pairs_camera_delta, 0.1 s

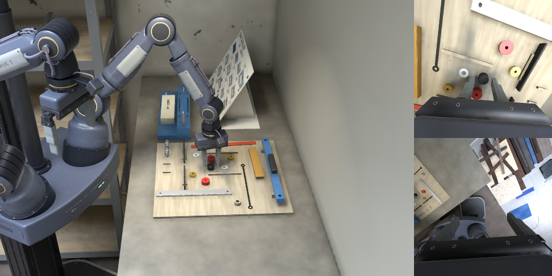R -294 -8 1106, -1 83 56, -45 50 -74, 110. L 15 87 1821, -1 83 56, -96 15 -22, 38. Base. Camera 1138, 0 -83 -56

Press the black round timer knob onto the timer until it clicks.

R: position x=+0 y=+0 z=+0 rotation rx=+0.0 ry=+0.0 rz=-0.1 | L: position x=-1 y=+12 z=+8 rotation rx=+0.0 ry=+0.0 rz=-0.1 | base forward=+0 left=+0 turn_left=+0.0
